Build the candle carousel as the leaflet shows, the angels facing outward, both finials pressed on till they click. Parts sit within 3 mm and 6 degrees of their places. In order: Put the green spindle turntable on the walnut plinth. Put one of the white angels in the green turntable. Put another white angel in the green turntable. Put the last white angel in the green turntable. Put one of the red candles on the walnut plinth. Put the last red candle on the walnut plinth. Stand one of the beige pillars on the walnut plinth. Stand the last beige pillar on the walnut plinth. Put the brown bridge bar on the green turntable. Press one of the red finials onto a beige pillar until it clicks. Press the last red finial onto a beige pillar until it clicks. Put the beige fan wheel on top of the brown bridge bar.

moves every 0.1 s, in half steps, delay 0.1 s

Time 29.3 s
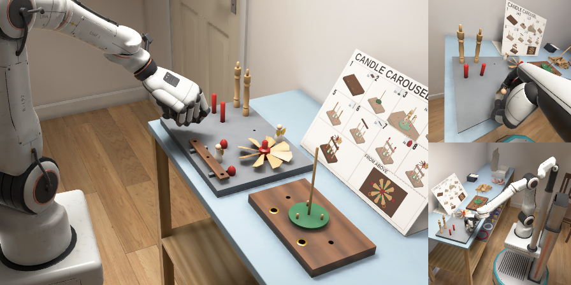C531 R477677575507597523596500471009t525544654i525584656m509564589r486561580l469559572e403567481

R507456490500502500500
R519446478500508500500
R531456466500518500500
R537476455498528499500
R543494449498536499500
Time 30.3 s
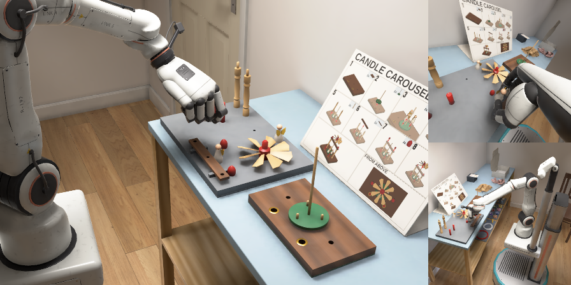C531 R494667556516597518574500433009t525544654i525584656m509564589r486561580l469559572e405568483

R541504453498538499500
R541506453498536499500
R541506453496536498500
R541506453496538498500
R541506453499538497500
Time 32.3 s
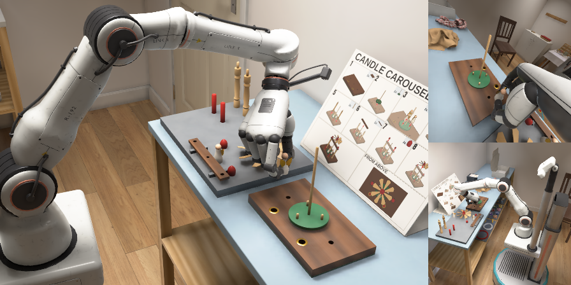C531 R540673505518597485447497415009t525545654i525584656m509564589r486561580l469559572e453590500

R540504454500534500500
R539504456500532500500
R533506460498528499500
R526508466498522499500
R516510474500514500500
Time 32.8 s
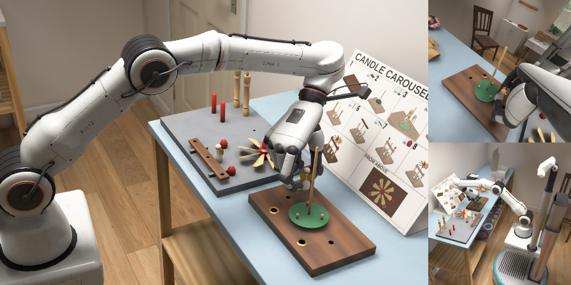C531 R550675494512597480424496435009t525545654i525584656m509564589r486561580l469559572e468604497

R508514477
R500514485
hold
R498498499501500498500
hold
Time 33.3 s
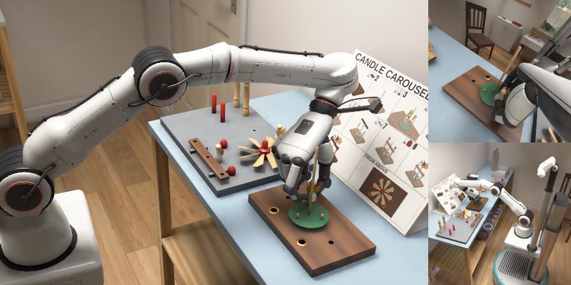C531 R552678489511597480421496439009t525545654i525584656m509564589r486561580l469559572e469606496

hold
R495498498501500498500
R492498499502500495500
R494498499
R496498500
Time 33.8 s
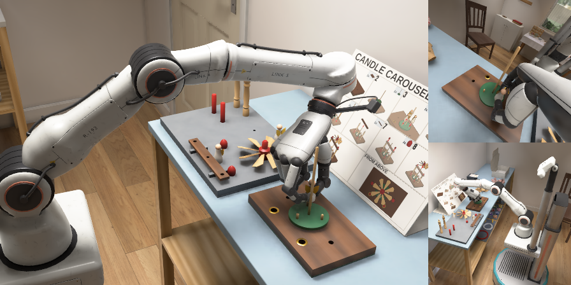C531 R551678489514597481421499439009t525545654i525584656m509564589r486561580l469559572e468603495

R497500501502500501500
hold
hold
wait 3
R496500498
hold
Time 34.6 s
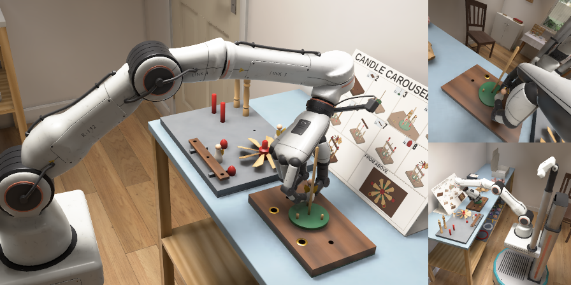C531 R551678490514597482421499439009t525545654i525584656m509564589r486561580l469559572e467603495

hold
hold
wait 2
R498502499
R498504499
R499506497
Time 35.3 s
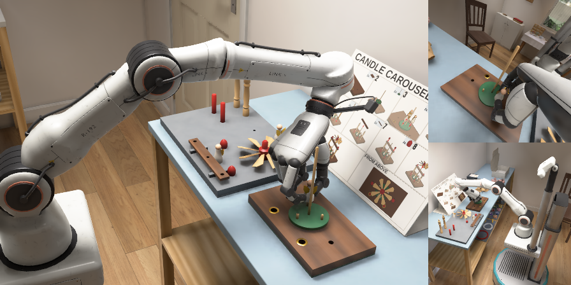C531 R551679490513597482421499439009t525545654i525584656m509564589r486561580l469559572e467603495

R499506497
hold
R498502499
hold
hold
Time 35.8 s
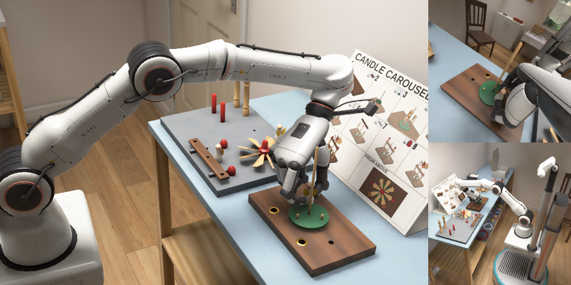C531 R551680489514597481421499439009t525545654i525584656m509564589r486561580l469559572e468603495

hold
R500504500500506500500
R502510501500510500500
R500512500
R498508499
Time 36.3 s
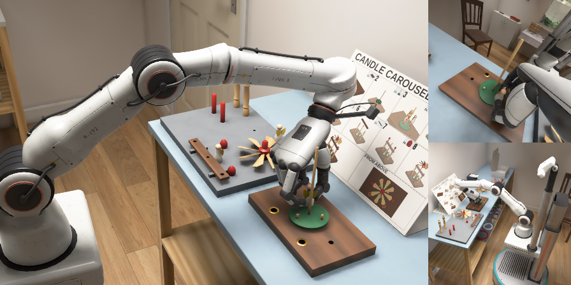C531 R551682490512597481418499442009t525545654i525584656m509564589r486561580l469559572e469606495

hold
R498500499
hold
hold
Rt500503499i500497499
Rt500499500i500499500
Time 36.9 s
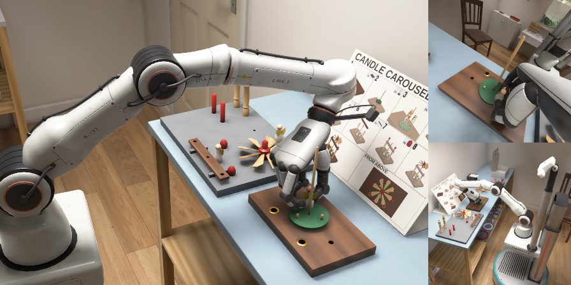C531 R551683490513597481418499442009t525544654i525584657m509564589r486561580l469559572e469606495

Ri500501500
Rt500499500i500502500
Rt500498500i500502500
Rt500497500i500503500
Rt500492500i499510499m500498506r500497504l501498503
Rt499492501i498511499m500499508r500496505l501496505
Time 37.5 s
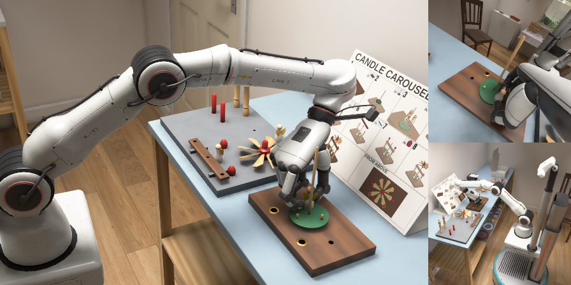C531 R551683490513597481418499442014t524541654i525588657m509564589r486561580l469559572e469606495

Rt499496501m500500508r500498508l501498507
Rm500500508r500499505l500499505
Rm500499507r500500503
Rt500500499m500499506r500500503l500500502
Rr500500503l501500502
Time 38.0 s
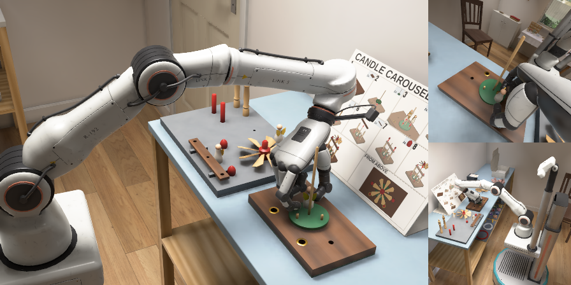C531 R551683490513597481418499442024t523535655i524598656m509562603r486557588l469556580e469606495

Rr500500503l501500502
Rr500500503l501500503
hold
hold
R498480499
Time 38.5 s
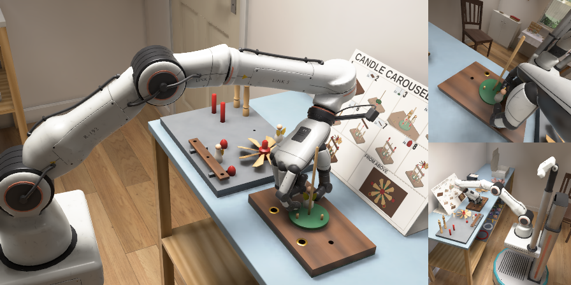C531 R551683490513597481418499442024t524535654i524598656m509562605r486558593l470556584e469606495

R499460502
R497442512500498500500
R494438528502492501500
R492450553502480501500
R489472569503468503500
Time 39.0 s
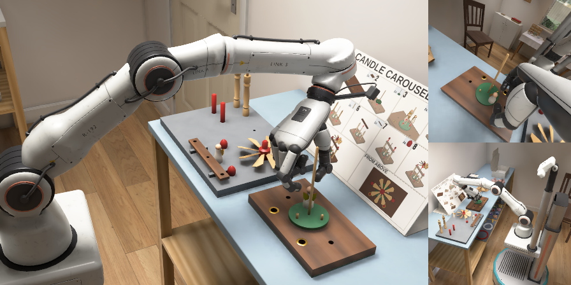C531 R550669496514598483423500436024t524535654i524598656m509562605r486558593l470556584e466603498

R489488574504462506500
R488496565505464504500
R488500565505464504500
R491498564505464504500
R491498564505464504500
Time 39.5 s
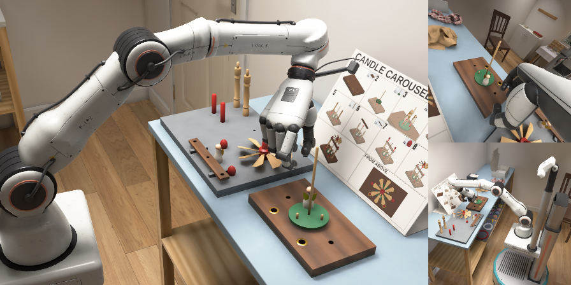C531 R548668516513599492450499413024t524535654i524598656m509562605r486558593l470556584e460599505

R492498562505464504500
R491496564504464506500
R491496564502464505500
R491500564502462505500
R492500562502464505500
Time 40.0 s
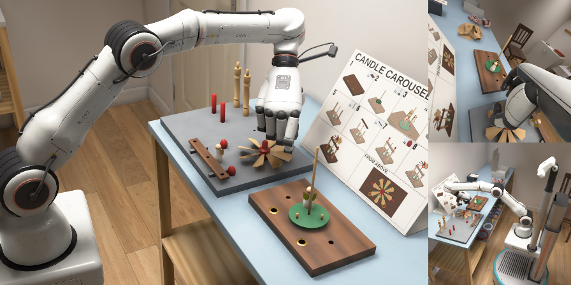C531 R545668534509600497483499402024t524535654i524598656m509562605r486558593l470556584e455597511

R491498564504464506500
R493498565502464505500
R494498563502464505500
R492498562502464505500
R493498560503466503500
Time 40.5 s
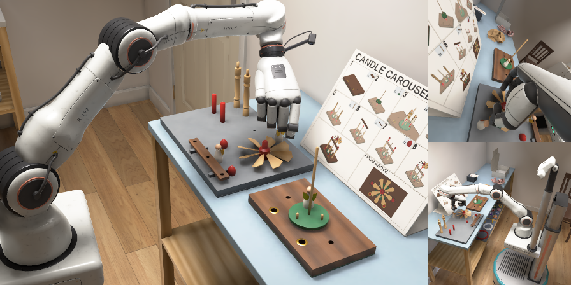C531 R543669552503600500517500401024t524535654i524598656m509562605r486558593l470556584e451598517

R493498556501468503500
R495500546500472504500
R495500535501478503500
R497510521502488501500
R498516510
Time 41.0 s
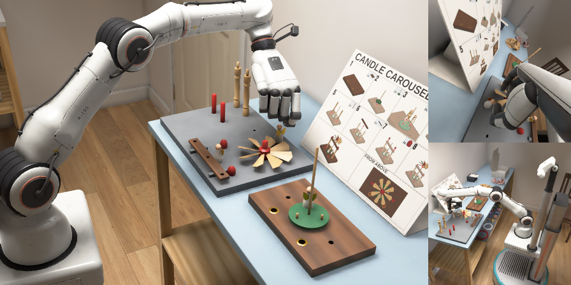C531 R541670564499600500539500408024t524535654i524598656m509562605r486558593l470556584e449599521

R499512502
hold
hold
hold
hold
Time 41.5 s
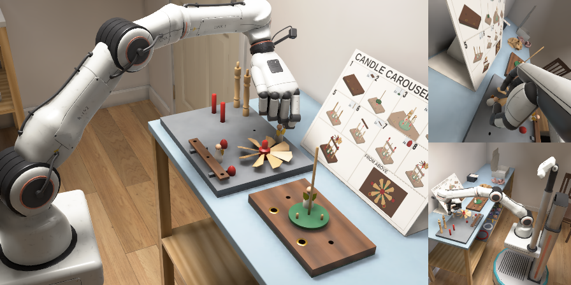C531 R542672565500600501539501408024t524535654i524598656m509562605r486558593l470556584e449600521

hold
R500498496
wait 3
R497506497500494500500
R497514497500490500500
R496518498
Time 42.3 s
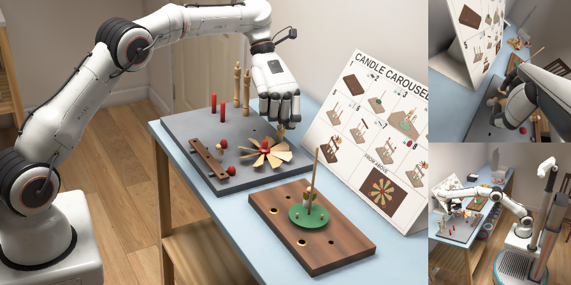C531 R542673564499600500542501409024t524535654i524598656m509562605r486558593l470556584e448598521

R498518499500498500500
R499516497
R499514497
R499508497
R499506497
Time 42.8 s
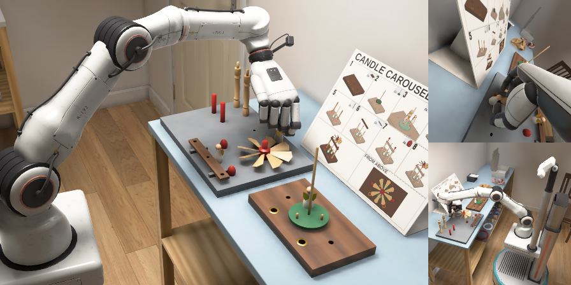C531 R541678564499600500543501410024t524535654i524598656m509562605r486558593l470556584e449599521

hold
hold
hold
Rt501506500i501496500
hold
Ri500496500
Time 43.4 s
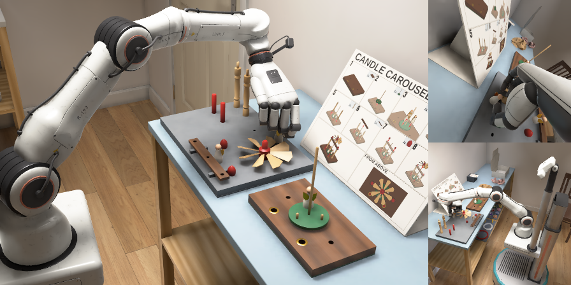C531 R541679564499600500543501410020t524538654i524596656m509562605r486558593l470556584e449599521

Ri500496500
Ri500496500
Rt500501500i501496500
Rt500503500i501495500
hold
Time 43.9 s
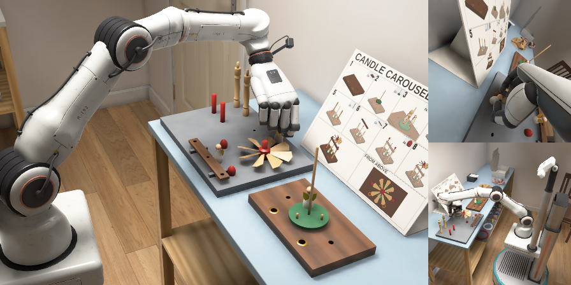C531 R541679564499600500543501410013t525541654i525590656m509562605r486558593l470556584e449599521

Rt500503500i500495500
Rt500503500i500496500
Rt500503500i500495500
Rt500503500i501495500
Rt500504500i501495500
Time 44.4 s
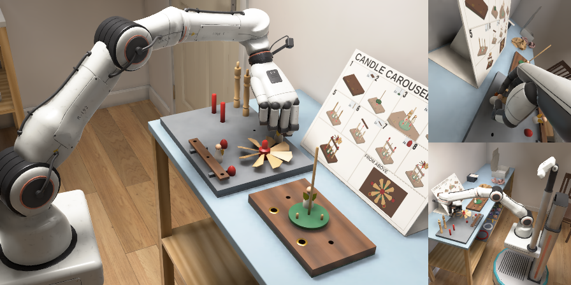C531 R541679564499600500543501410005t525546654i525583657m509562605r486558593l470556584e449599521

Rt500504500i501495500
Rt500500499i500499499
Rt500502498i500497498m500500498r500500498l500500498
Rt501505498i501495497m500499495r500500496l500500496
Rt501505498r500500496l501501496
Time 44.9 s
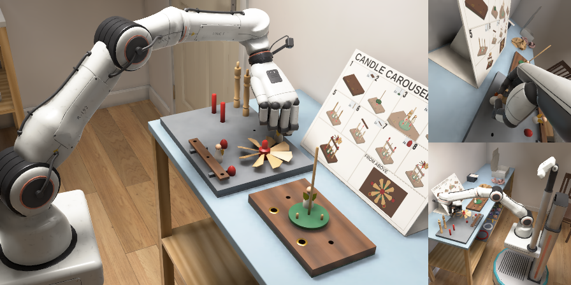C531 R541679564499600500543501410003t524547654i526581657m509562604r486558592l470556583e449599521

Rt501506498i501494497m500500495r500500496l501501496
Rm500500495r500500496l501501497
Rm500500496r500501496l500501497
Rt500505499m500500496r499501496l500501497
Rm500500496r499501496l500501497
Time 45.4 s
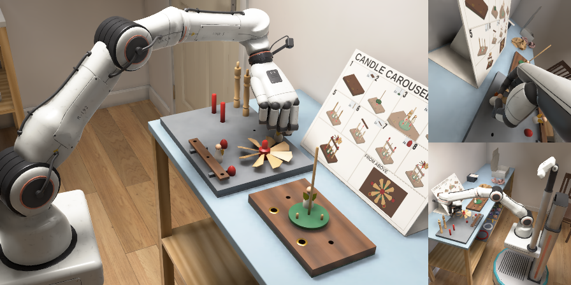C531 R541679564499600500543501410001t525549654i526580656m509561596r486558585l470558577e449599521

R499492497m500500496r499501496l500501497
R499482497m500501496r500501497l500501497
R499468497
R499454497m500502498r500502498
R499456497
